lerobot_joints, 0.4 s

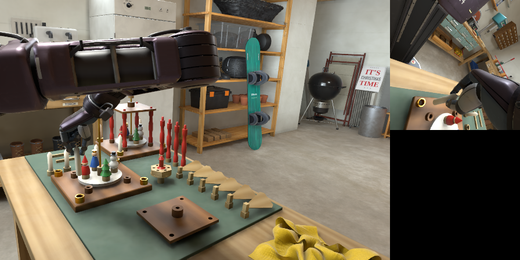R joints 105 56 -115 129 117 -45 -65, 340 -82 162, 16 9 -98, -46 89 1, 3, tips 13 27 104, 14 49 106, 6 37 54, -8 36 48, -18 34 44. Torso joints 618. Base. Camera -209 -584 422, 91 32 -26, 34 -94 6
{"j1.pos": 105.2, "j2.pos": 56.4, "j3.pos": -115.3, "j4.pos": 129.2, "j5.pos": 117.2, "j6.pos": -45.0, "j7.pos": -64.6, "grip.pos": 4, "thumb_x.pos": 13.5, "thumb_y.pos": 27.1, "thumb_z.pos": 104.3, "index_x.pos": 14.0, "index_y.pos": 49.0, "index_z.pos": 105.9, "middle_x.pos": 5.7, "middle_y.pos": 37.1, "middle_z.pos": 54.2, "ring_x.pos": -8.3, "ring_y.pos": 35.6, "ring_z.pos": 48.3, "little_x.pos": -18.0, "little_y.pos": 34.0, "little_z.pos": 44.5, "t1.pos": 617.8, "forward.pos": 0.0, "left.pos": 0.0, "turn_left.pos": 0.0}

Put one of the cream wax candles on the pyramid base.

{"j1.pos": 96.8, "j2.pos": 54.8, "j3.pos": -115.5, "j4.pos": 125.0, "j5.pos": 118.0, "j6.pos": -48.8, "j7.pos": -80.9, "grip.pos": 0, "thumb_x.pos": 14.4, "thumb_y.pos": 35.3, "thumb_z.pos": 101.8, "index_x.pos": 14.7, "index_y.pos": 41.3, "index_z.pos": 103.1, "middle_x.pos": 5.6, "middle_y.pos": 37.1, "middle_z.pos": 54.1, "ring_x.pos": -8.3, "ring_y.pos": 35.3, "ring_z.pos": 48.4, "little_x.pos": -17.8, "little_y.pos": 34.0, "little_z.pos": 44.5, "t1.pos": 619.1, "forward.pos": 0.0, "left.pos": 0.2, "turn_left.pos": 0.0}
